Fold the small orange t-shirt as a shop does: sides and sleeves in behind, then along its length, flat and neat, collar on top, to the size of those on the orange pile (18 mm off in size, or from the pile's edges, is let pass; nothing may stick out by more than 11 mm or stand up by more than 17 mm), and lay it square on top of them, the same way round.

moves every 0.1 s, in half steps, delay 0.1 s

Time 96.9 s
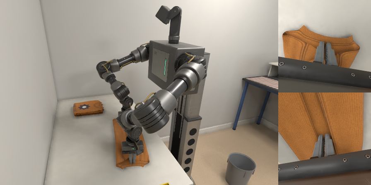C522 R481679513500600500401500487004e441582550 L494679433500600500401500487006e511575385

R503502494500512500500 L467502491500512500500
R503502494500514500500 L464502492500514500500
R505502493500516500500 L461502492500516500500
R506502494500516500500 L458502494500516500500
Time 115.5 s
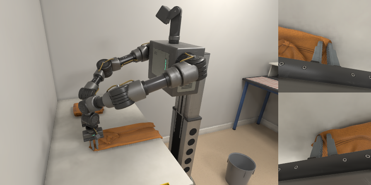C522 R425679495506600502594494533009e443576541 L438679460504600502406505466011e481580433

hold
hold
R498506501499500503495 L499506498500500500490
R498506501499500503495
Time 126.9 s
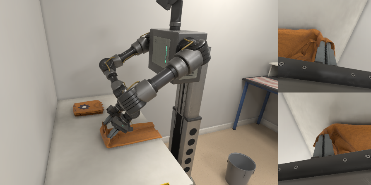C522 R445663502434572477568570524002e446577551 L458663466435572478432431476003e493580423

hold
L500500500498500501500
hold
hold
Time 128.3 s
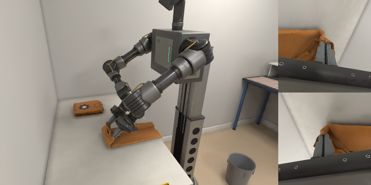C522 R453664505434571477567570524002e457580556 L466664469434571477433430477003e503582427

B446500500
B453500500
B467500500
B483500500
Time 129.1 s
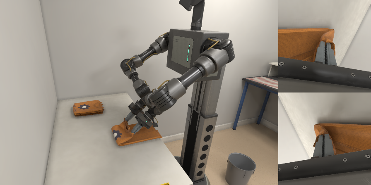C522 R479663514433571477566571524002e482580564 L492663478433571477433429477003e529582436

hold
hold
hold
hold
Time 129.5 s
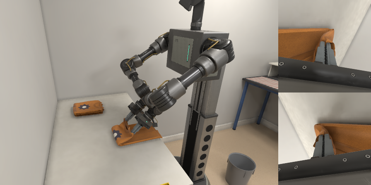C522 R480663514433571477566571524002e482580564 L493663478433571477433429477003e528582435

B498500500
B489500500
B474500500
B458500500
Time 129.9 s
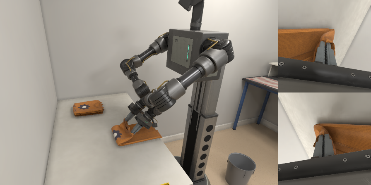C522 R480664514433571477567570524002e483580565 L493663478434571477433430477003e530582436

B448500500
B444500500
B448500500
B457500500
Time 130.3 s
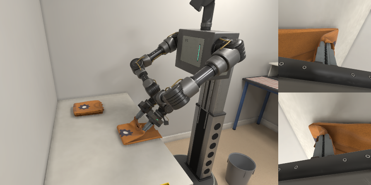C522 R500663521433571477566571524002e502580572 L513663485433571477433429477003e549582443

B471500500
B487500500
hold
hold
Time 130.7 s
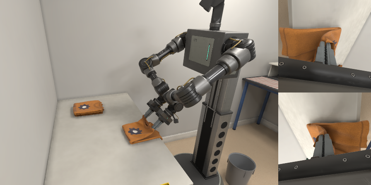C522 R513663525433570477566571524002e515580576 L526662490433570477433429477003e561582447

hold
hold
hold
hold
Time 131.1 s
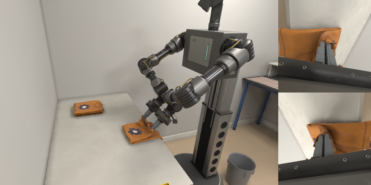C522 R512663525433571477567571524002e514580576 L525663489433571477433430477003e561582447

hold
hold
hold
hold
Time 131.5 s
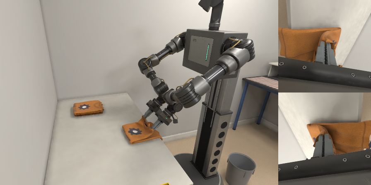C522 R512663525433571477567571524002e514580576 L525663489433571477433429477003e561582447

hold
hold
hold
R500494500 L497494499
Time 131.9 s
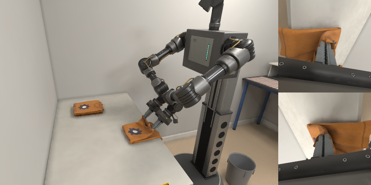C522 R512663525433571477566571524002e514580576 L525663489433571477433429477003e561582447

R500488500498500501500e501512518 L498488501499500503500
R500484500e504518528 L500484500
R498484501497500504500e507524530 L501484502499500503500
R497480499e510526531 L496480500498500505500e525522484
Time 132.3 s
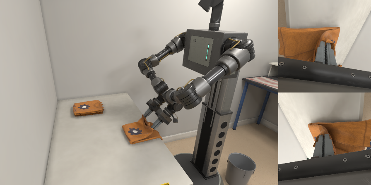C522 R512661525433570476566571524002e514582579 L525661489433570477434429477003e563584446

R497480499498500505500e514532533 L497480499e532528483
R498476496498500505500e519538535 L497478499498500505500e532526483
R500476500498500505500e524542539 L498476501498500505500e532526487
R504474500498500505500e530550543 L504476503498500505500e536530487
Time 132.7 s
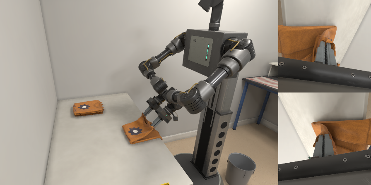C522 R511658525431568476564573523002e517588585 L524657489431569476435427477003e568589443

R507476505498500505500e538554545 L509476504498500505500
R512480505498500505500e537548539 L514480504498500505500
R516486507497500506500e528534530 L515488506497500506500
R517500506497500506500e509512513 L517500506497500506500e506506499
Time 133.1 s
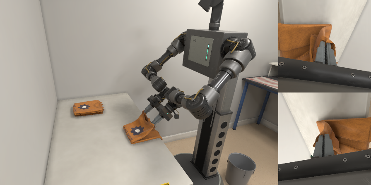C522 R513653525429566475562575522002e524598594 L525653490429566475438425478003e576595441

R520512507497500506500e497496499 L520512507499500507500
R519520506498500505500e491488487 L519520506498500505500
R517522506498500505500e493490483 L517524506498500505500
R517526506498500505500e493490479 L515524506
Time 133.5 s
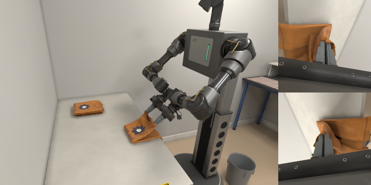C522 R516654527427563474559578521002e525599595 L529654491426563474441422479003e575595441

R516526505498500505500e494490476 L515524506498500505500
R514526504498500505500e494490473 L514526504497500504500
R512524505497500504500e497490474 L512526505498500505500
R511522503497500504500e498492476 L511524503498498505500
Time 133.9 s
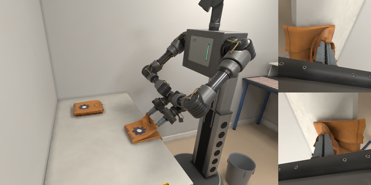C522 R519659528424560473556580520002e523597590 L532659492424560474443420480003e572595445

R511522503499500503500e501494477 L511522503
R509522504500500504500e504498477 L511522503497500504500
R506520503 L508520502
R505520502499500503500 L506520503497500504500
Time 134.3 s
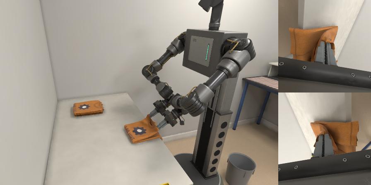C522 R521664528423557473554582519002e523596585 L534664493423557473446418481003e570595450

R505518502499500503500 L504518500499500503500
R505516502499500503500 L504516503499500503500
R504514503499500503500 L503512501499500503500
hold
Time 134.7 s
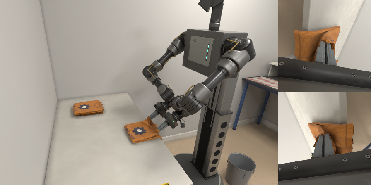C522 R522667529421555472552583519002e524596581 L535668493421555472448417482003e569595454

hold
hold
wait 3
R505502502499502503500 L504502500499500503500
R509504504497502504500 L510506501498500505500
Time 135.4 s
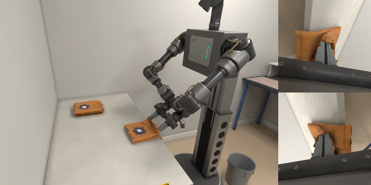C522 R522668529421555472552584519002e525595580 L535668493421555472448416482003e568595455

R512508505497500506500 L511508503498500505500
R509508504 L509508504498500505500
R508510502498500505500 L508510502497500504500
R507512501 L508512502497500504500
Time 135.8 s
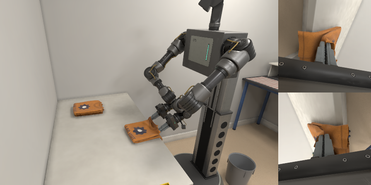C522 R524670530419552471549586517002e527597579 L537670494419552472451415482003e569597457

R505512502499500503500 L504512503
R503510501499500503507 L503510501499500503510
R501508502 L503508501500500500506
R503508501500500500513 L503506501500500500512
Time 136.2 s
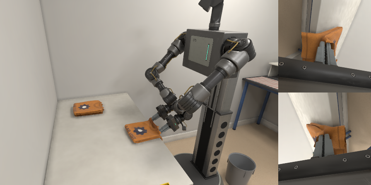C522 R525672530418550471547587516002e529598577 L538672494418550471453413484003e569598459

R505506502 L504506503
R505506502500500500504 L505506502500500500507
R505504502 L505506502
R505502502 L508504502
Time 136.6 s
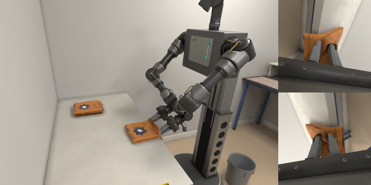C522 R526673530418550471547587516019e529599576 L538673494418550471453413483020e569598460

R509498504 L511498503
R515494506 L515494506
R520490507 L519488506
R525488509 L525486509
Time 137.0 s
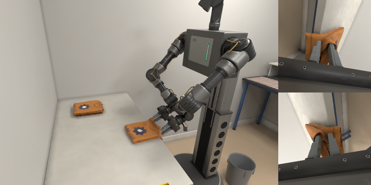C522 R527673531418550471547587516019e530600578 L540673495418550471453413483020e571600460

R529484511 L528484510
R531482510500500500500 L529482511
R531482510 L528484510
R526484511 L528484510
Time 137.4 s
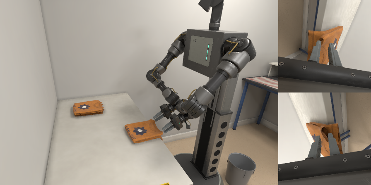C522 R533670533418550471547587516019e532603583 L545670497419550471453414483020e576603457

R522488506 L523488508
R515492506 L516490505
R509496504 L508496502
hold
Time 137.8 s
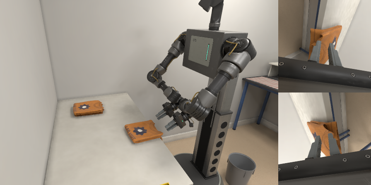C522 R537668534418550471547587516019e534606587 L550668498418550471453414483020e580605455

L501500502
hold
hold
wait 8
R497498499500500500521 L497498499500500500520
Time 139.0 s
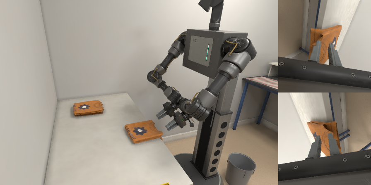C522 R538668534418550471547587516019e534606588 L550668499418550471453413483020e580606455

R495498498500500500540 L496498500500500500540
R492502498 L493502499
R492508498500500500540 L492510498500500500540
R489512497 L489514497500500500539
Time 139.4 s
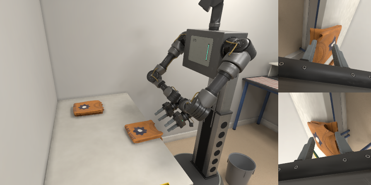C522 R537668534418550471547587516060e534606587 L549668498418550471453413483048e580605455

R486514496500500500528 L485516494500500500540
R483516494 L483520494
R480518493500500500515 L480522493500500500523
R479522491 L480526493
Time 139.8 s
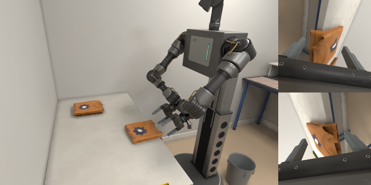C522 R534671533418550471547587516102e533604584 L547671497418550471453413483102e577604457

R478524494 L477528492
R477526492 L477532492
R480528493 L478532494
R476524490 L475524491
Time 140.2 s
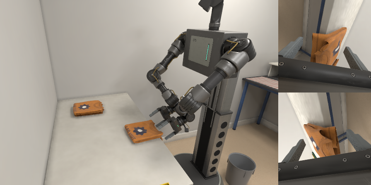C522 R529676532418549471547587516108e532601578 L542677496418550471453413483107e572601463

R474518489 L472518490
R472510490 L471510489
R471506489 L471506489
R470502491 L472502490
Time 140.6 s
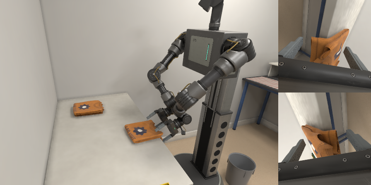C522 R524679530418549471547587516108e531598570 L537681494418550471453413483107e567598468

R472498490 L475500491
R478498494 L480498493
R484496495 L484496495
R492498498
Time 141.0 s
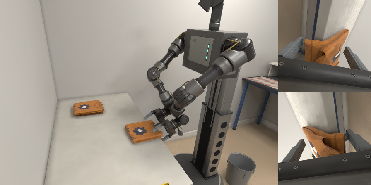C522 R519679528418550471547587516108e529594567 L532680492418550471453413483107e564594470

L497498499
hold
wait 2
R500494500 L500496500
R501490502502500499496 L502492499500500500497
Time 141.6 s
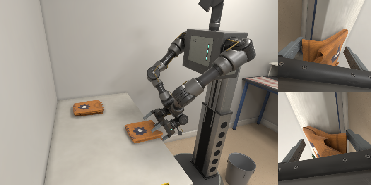C522 R518678528418550471547587516108e529593566 L531680492418550471453413483107e563593470

R504488503 L502492499
R506490503500500500490 L504494500
R511492503 L508492502501500502496
R511494503500500500492 L515492506501500502487
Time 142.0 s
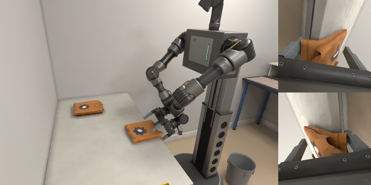C522 R519677528418550472547586517098e528594569 L531679492418550471453414483104e563593468

R514494504 L517492506
R514494504500500500490 L517492506500500500491
R515492506 L517490506
R513492507500500500488e506514515 L516488505498500501487e520518487
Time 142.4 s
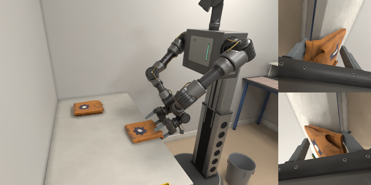C522 R521675529418550472547586517080e528595572 L534677493418550472453413483082e565595466

R512494505e506514515 L515488506e520518487
R511496503e506510511 L512488505500500500500e516514487
R507496501e501506506 L508492502
Re501502502
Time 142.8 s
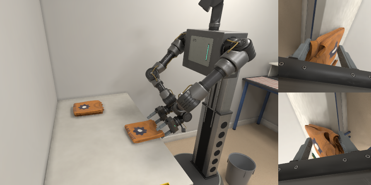C522 R524674530418551472548586517068e529598575 L537675494418550471453413483069e569598463

L500500500
hold
hold
hold
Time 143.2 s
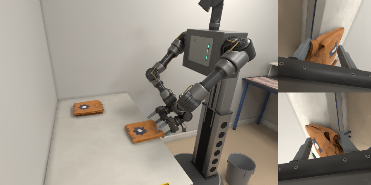C522 R524674530418550472547586517068e529598575 L538675494418550471453413483069e569598462

R501498502498498501494 L500496500500500500493
R502496504498498501488 L501492502500500500487
R502492504 L503490501
R501492502500500500491 L503490501500500500481
R500492500 L502492499
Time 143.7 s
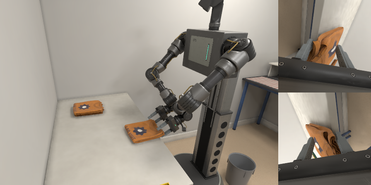C522 R524673530419550471547587517056e529598576 L538673494418550471453413483056e570599461

R500496500500500500497 L498492501500500500496
R497500499 L495498498
R496506497500500500494 L492504498500500500494
R495508498 L494508497
